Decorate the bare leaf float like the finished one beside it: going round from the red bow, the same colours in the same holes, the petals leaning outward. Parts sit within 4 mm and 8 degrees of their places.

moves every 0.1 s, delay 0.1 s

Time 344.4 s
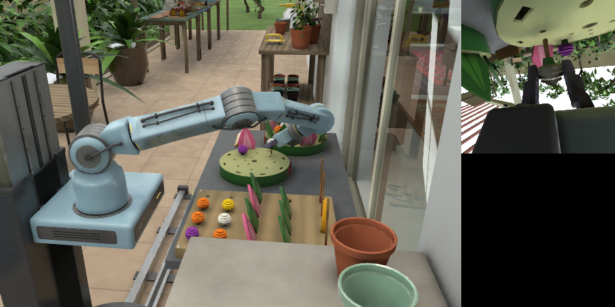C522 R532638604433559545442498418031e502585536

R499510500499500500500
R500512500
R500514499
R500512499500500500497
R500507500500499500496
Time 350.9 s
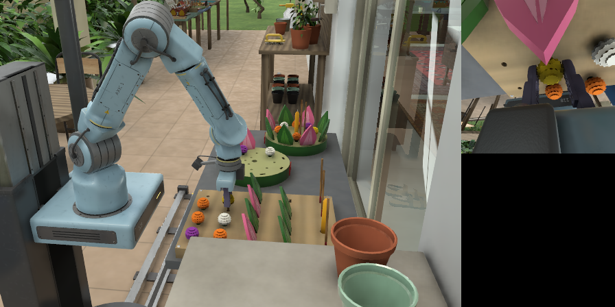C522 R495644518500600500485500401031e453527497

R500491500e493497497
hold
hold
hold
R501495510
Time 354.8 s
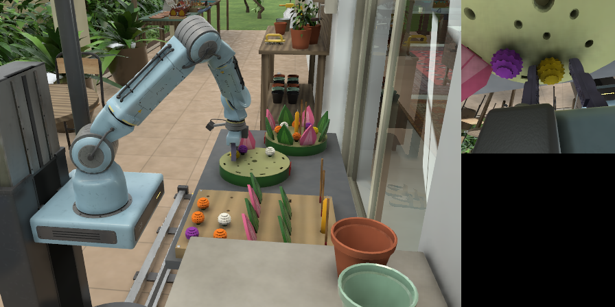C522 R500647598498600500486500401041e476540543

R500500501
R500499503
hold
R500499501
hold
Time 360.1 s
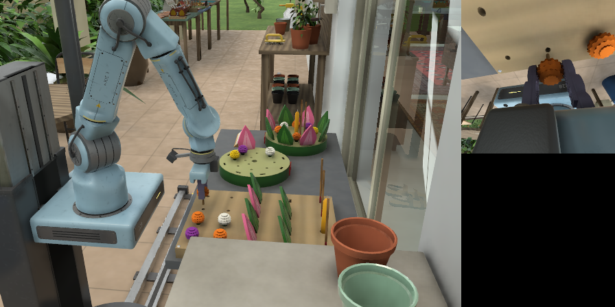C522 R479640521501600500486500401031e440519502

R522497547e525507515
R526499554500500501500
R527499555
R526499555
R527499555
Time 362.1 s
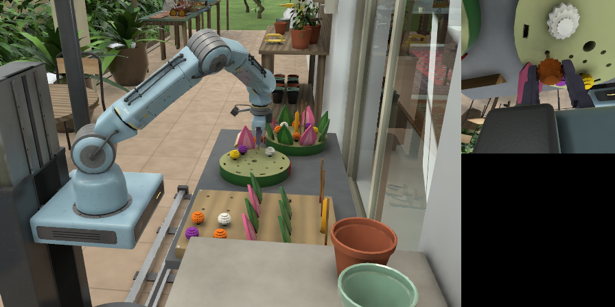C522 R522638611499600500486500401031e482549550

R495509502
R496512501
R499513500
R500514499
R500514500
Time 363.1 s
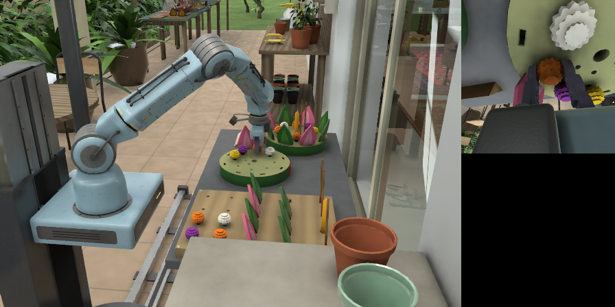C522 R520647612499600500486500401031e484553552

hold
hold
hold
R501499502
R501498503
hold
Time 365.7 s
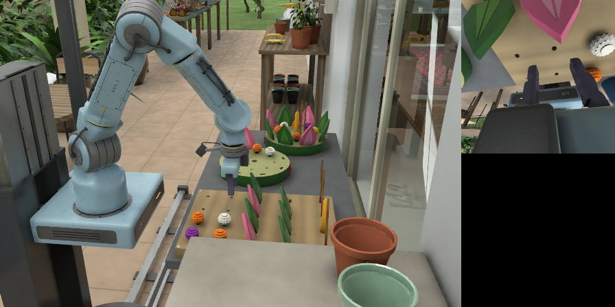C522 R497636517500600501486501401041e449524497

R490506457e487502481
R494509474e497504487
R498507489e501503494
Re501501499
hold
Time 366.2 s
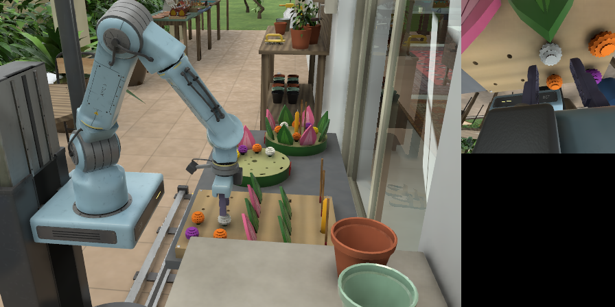C522 R493639500500600501486500401041e443525488

hold
R500511501
R500522501
R500523498
R499518496500500499500
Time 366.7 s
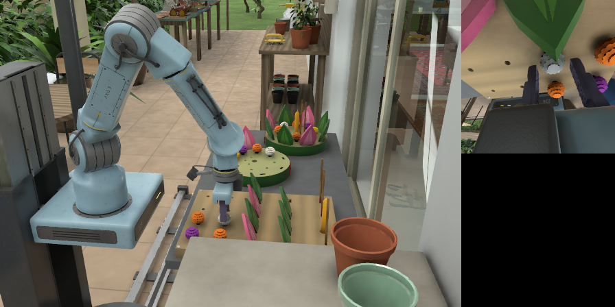C522 R493646500500600500486500401041e446528487

R499510497
hold
hold
R500499500499500500489
hold
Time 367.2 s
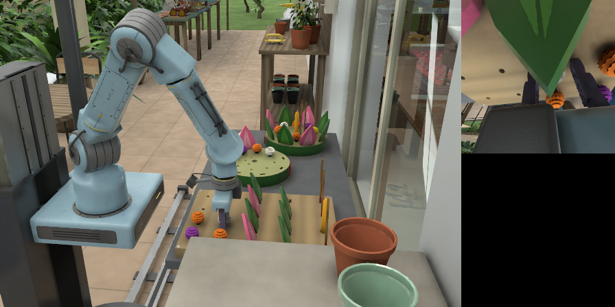C522 R493649499500600500486500401041e449530486

R500500500
R500500500501500500497
hold
R500500500500500500500
R500499500
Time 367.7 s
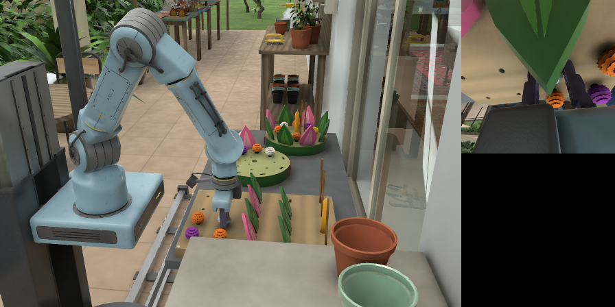C522 R493649499500600500486500401031e449530486

R500492500
R500484500
R500480500
R501482500
R500490500
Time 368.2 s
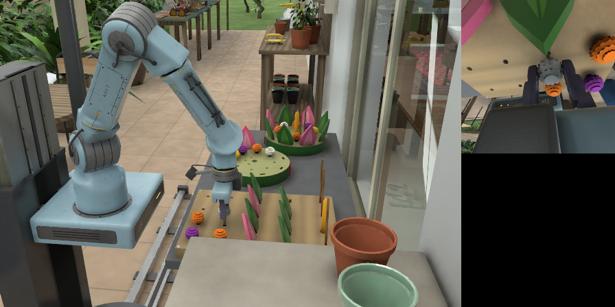C522 R493642499501600500486500401031e445527487

hold
hold
hold
R500486500
R501470500e479488506
R501458503e473484512
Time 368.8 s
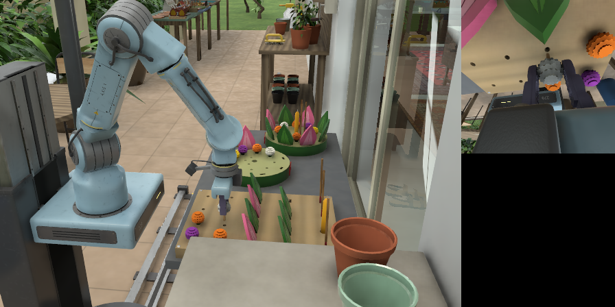C522 R493638499500600500486500401031e441525489

R504454508e474483519
R509460521e486487521
R514472533e500493518
R520488545500500501500e516501514
R523498553e528506512
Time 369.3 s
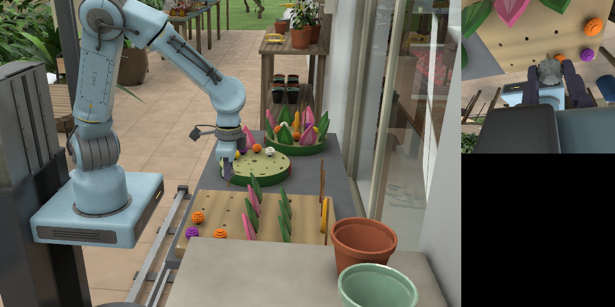C522 R497617508501600500486500401031e432517498

R525503558e534509512
R525503560e536511514
R525503559e537513517
R525504559e538515521
R525504560e537517524
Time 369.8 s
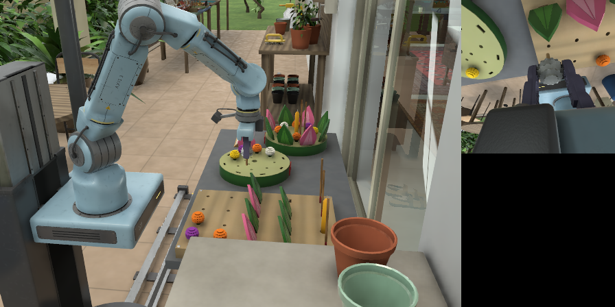C522 R510618539500600500486500401031e450522506

R525504559501500500500
R524505557
R523508553
R517514541
R512519528
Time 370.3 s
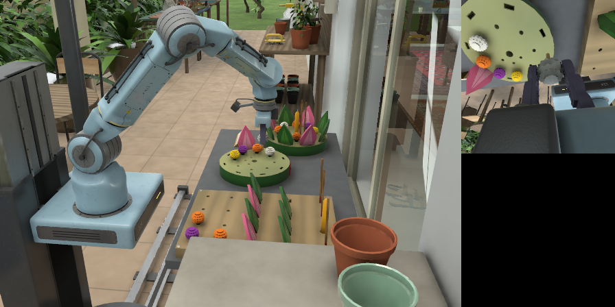C522 R523620571499600500486500401031e470533521

R507524517e519518509
R505527511
R502528505
R500524502
R500515500
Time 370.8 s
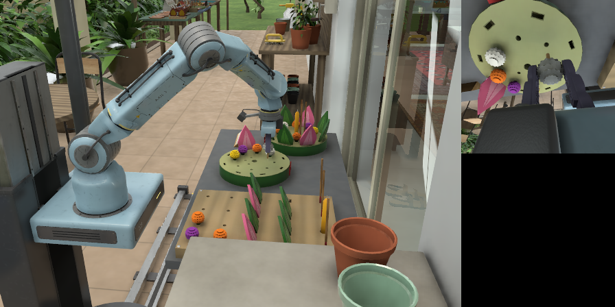C522 R527634581499600500486500401031e480542528

hold
hold
hold
R499505500500500501500
R498510500
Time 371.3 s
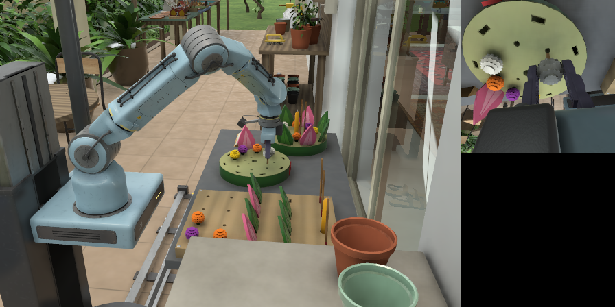C522 R527638581500600500486500401031e481544528

R499513500
R499513500
R500514500
R500514500
R500509500
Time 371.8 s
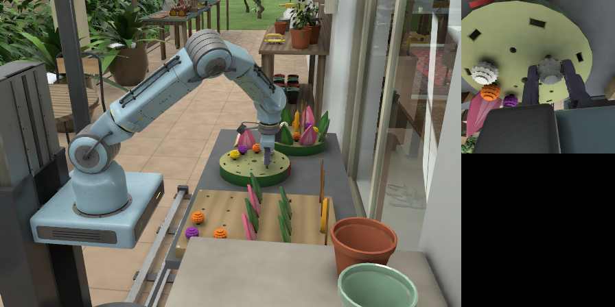C522 R527644581499600500486500401031e484547529

hold
hold
R500500500500500500510
hold
hold
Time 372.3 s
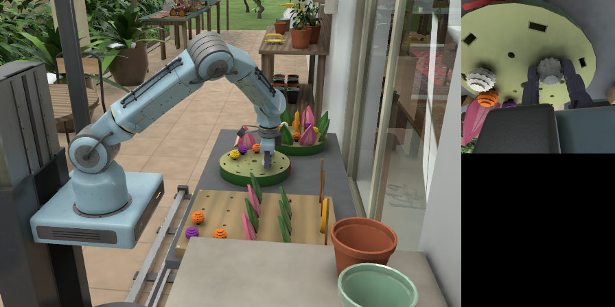C522 R527646581499600500486500401031e484548529

hold
R500499501
R501499502
R501499503
hold
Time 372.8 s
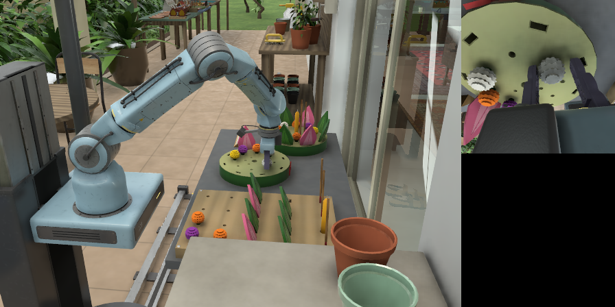C522 R527646581499600500486500401041e484548530

hold
hold
R500486500
R499473498
R492469488e484481487
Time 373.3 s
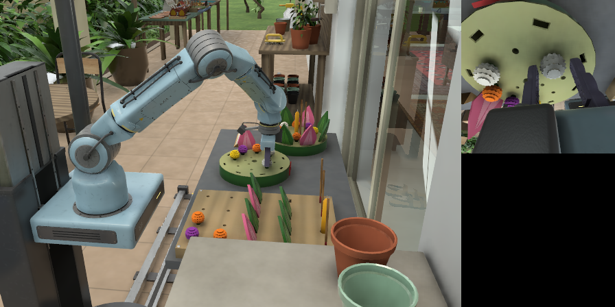C522 R527642582499600500486500401041e484547530

R485475477e480478479
R476486462e475476473
R469497453e472477470
R465502447e470478469
R465503447e469479471
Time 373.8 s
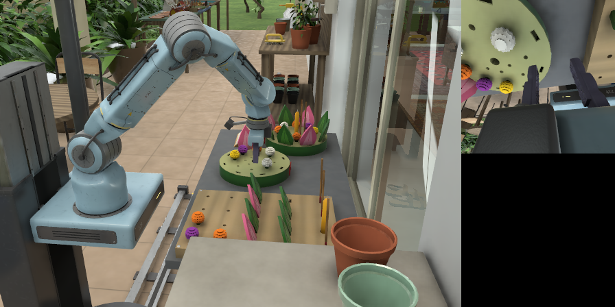C522 R515634563499600501486500401041e471535518

R465503447e467481473
R466503447e466483475
R466503447499500500500e465485477
R465503448e465486479
R465503447e464487481
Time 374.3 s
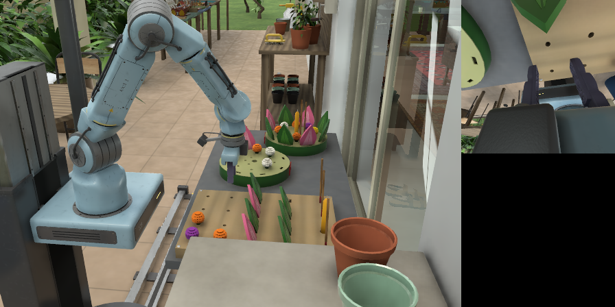C522 R496636534499600500486500401041e453525503

R466502447500500500500e465489482
R467502449e466491483
R469503453e469494486
R477507466e482498489
R487509481e496501492
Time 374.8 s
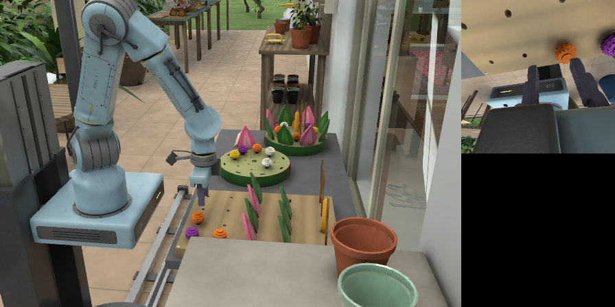C522 R478637506500600500486500401041e434520494

R495507492e501502495
R499502498500500499500
hold
R500500500
R500502500
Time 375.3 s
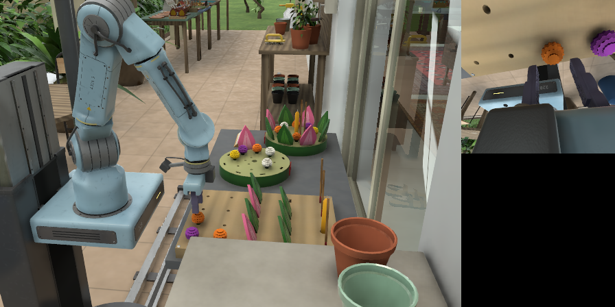C522 R476639503500600500486500401041e432520491

R500511499500500501500
R500520498
R500522497
R499517496499500500500
R499509497
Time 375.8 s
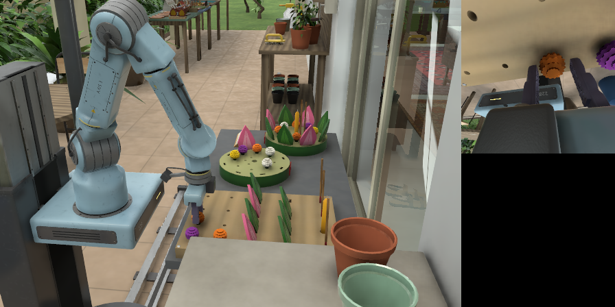C522 R476647502499600500486500401041e439524489

hold
hold
R500500500500500500489
hold
hold
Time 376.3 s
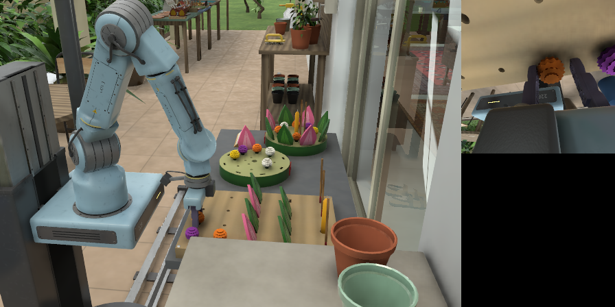C522 R476649502499600500486500401039e442525489

hold
R500499499500500500497
R500491499
R501483500
R500481501
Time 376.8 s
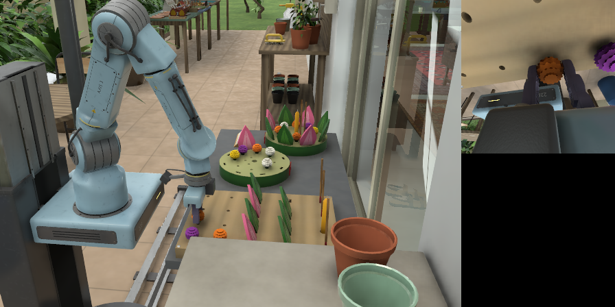C522 R476646501499600500486499401031e440524489

R500483500
R500490500
hold
R501500500
hold
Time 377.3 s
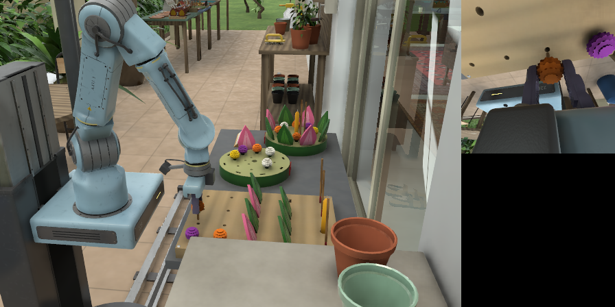C522 R476640502499600500486500401031e433520491

R500499501
R503495507
R508491516
R517492531e512500510
R524496545e524504513
R527498552
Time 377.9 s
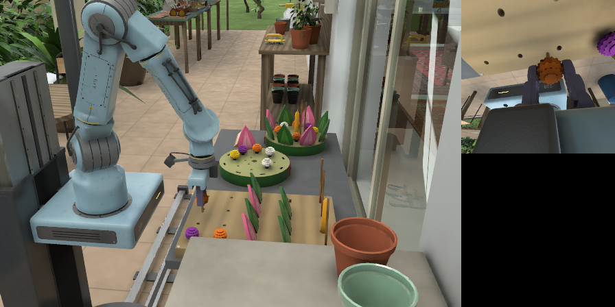C522 R480637509499600500486500401031e435520494

R527498554
R527498554
R528498554501500501500
R528498554e533514519
R528498553e532515520
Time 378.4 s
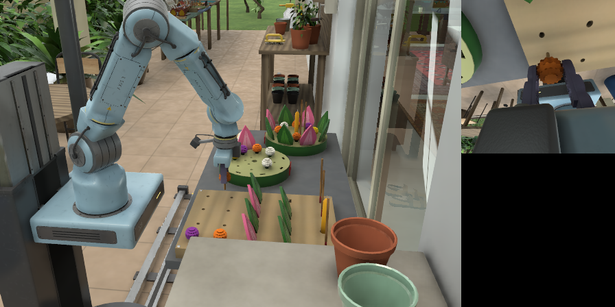C522 R494636539499600500486500401031e452524506

R528498553e531516524
R527498553e530517527
R526499552e528518528
R525499549
R518503534
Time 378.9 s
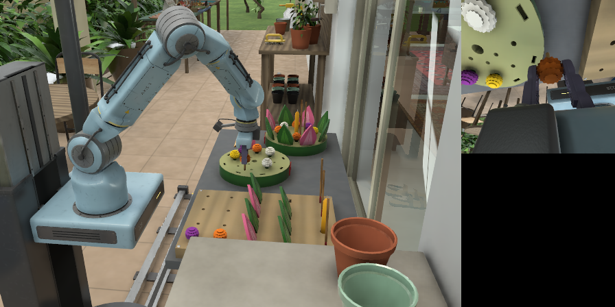C522 R509635568498600500486500401031e469533519

R510508519
R504506507
hold
hold
hold
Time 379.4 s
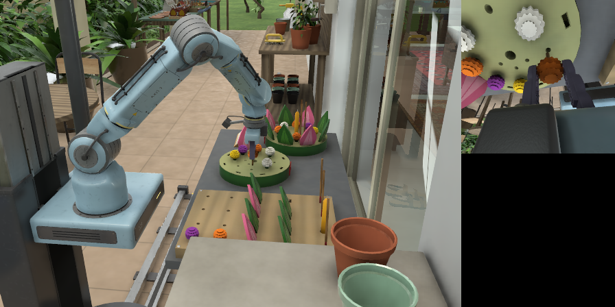C522 R515637578498600500486500401031e475538526

R498506500
R497511499
R498513499
R499513500
R499515501
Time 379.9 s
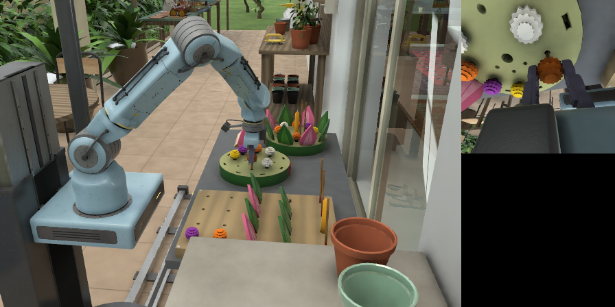C522 R514641578498600500486500401031e476539526

R500515500
R500509500
hold
hold
R500501500500500501510
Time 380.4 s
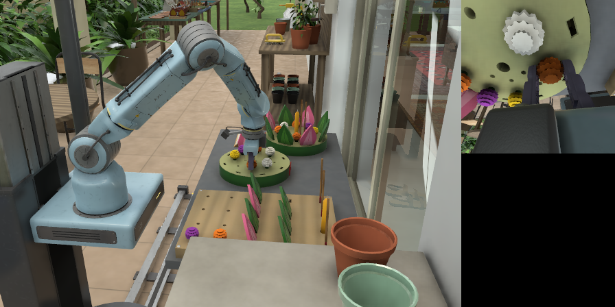C522 R514646578498600500486500401031e479541528

hold
R500501500500500500500
hold
R500499501
R501498502
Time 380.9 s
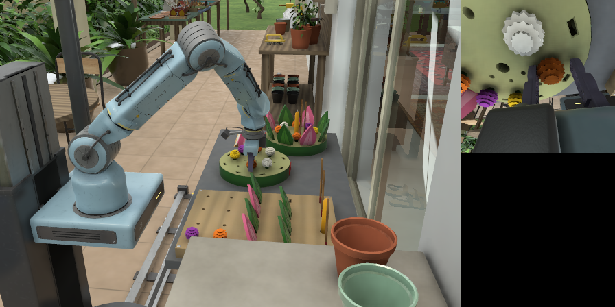C522 R514647578498600500486500401041e479542528

R501498503
hold
hold
hold
R500486500
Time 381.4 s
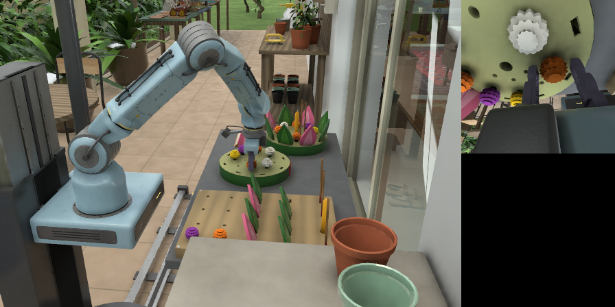C522 R514646579498600500486500401041e479542528

R500472497e488487491
R496469484
R493477468
R488487451
R485497440
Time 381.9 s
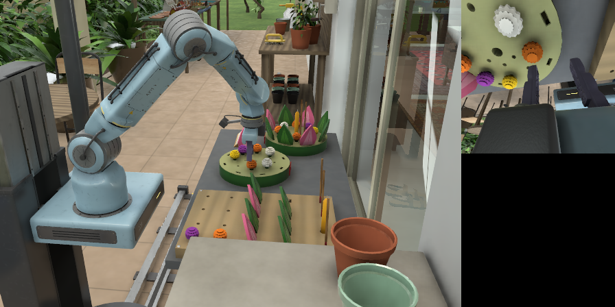C522 R512634569498600500486500401041e471534522

R485503436500500500500e475488464
R484503435e474490464
R484503435500500499500e473491467
R484503436e473492469
R484503436e473494471
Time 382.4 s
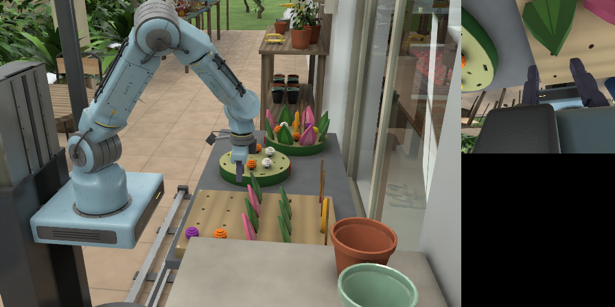C522 R503635534499600500486500401041e457527503

R484502436e473497472
R485502436e473499472
R485502436e474500473
R485503436e475502473
R486503441500500499500e478504475
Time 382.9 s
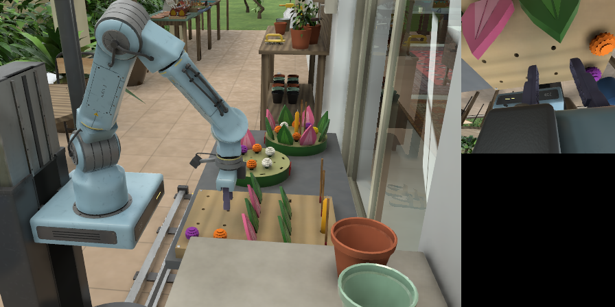C522 R495636498499600501486500401041e442526487

R489507457e487505481
R493510475499500500500e496506487
R498507490
hold
hold
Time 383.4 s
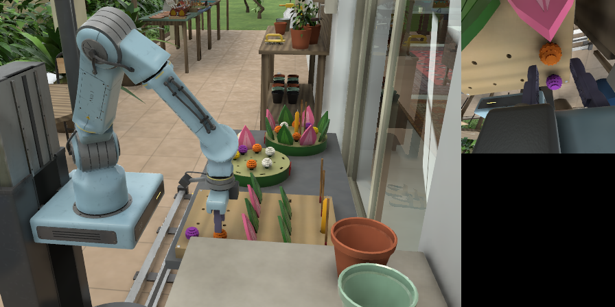C522 R491640482500600500486500401041e435528477

hold
R501511501
R501522502
R501523500
R500517496500500499500
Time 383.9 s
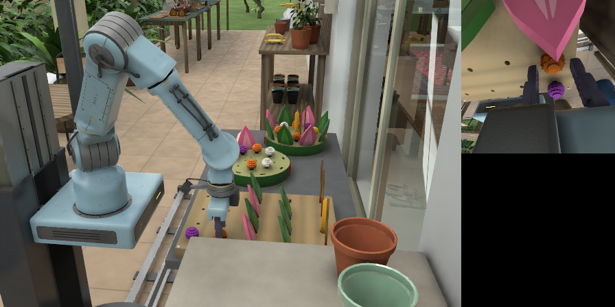C522 R491646482499600500486500401041e439531476

R500510497
hold
hold
R500499500500500500489
R500500500
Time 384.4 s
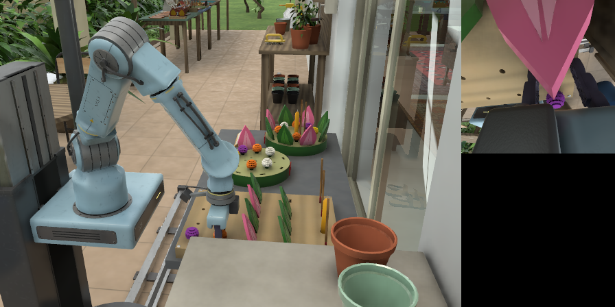C522 R491649481500600500486500401041e442533474

hold
hold
R500500500500500500497
hold
R500499500
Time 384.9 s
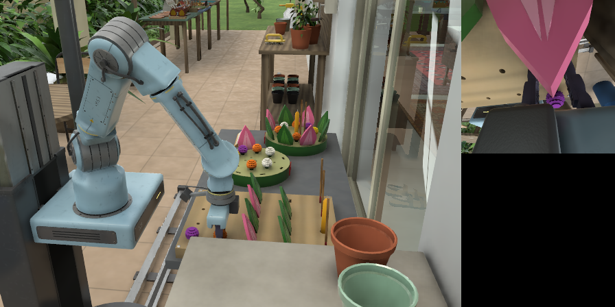C522 R491649481500600500486500401031e441533475

R500492500
R500484500
R500480500
R500483500
R500490499
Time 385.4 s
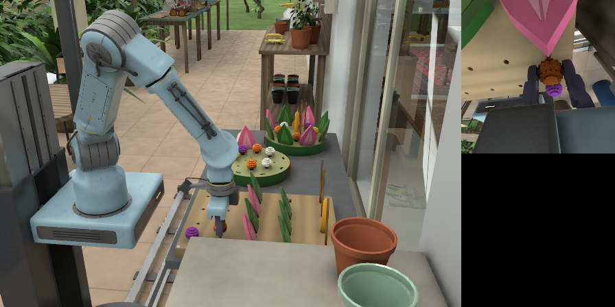C522 R491642481500600500486500401031e438530477

hold
R500500500
hold
R500498500
R500486500
R500471500
